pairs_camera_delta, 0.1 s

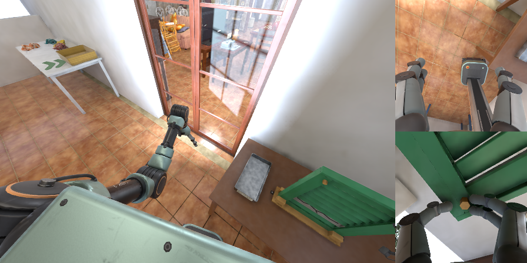R 784 347 480, 62 -60 51, -70 -71 1, 28, tips 0 -23 129, 12 22 130, -12 22 130. L -83 62 795, 0 64 76, 96 22 -19, 126, tips 0 75 145, 12 -74 147, -12 -74 147. Base. Head 17 50. Camera 980, 0 -64 -77

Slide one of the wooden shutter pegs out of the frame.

R: position x=+2 y=-2 z=+1 grip=-8 thumb thumb_x=+0 thumb_y=+4 thumb_z=+0 index index_x=+0 index_y=-5 index_z=+0 middle middle_x=+0 middle_y=-5 middle_z=+0 | L: position x=+1 y=+0 z=+1 | base forward=+0 left=+0 turn_left=+0.0
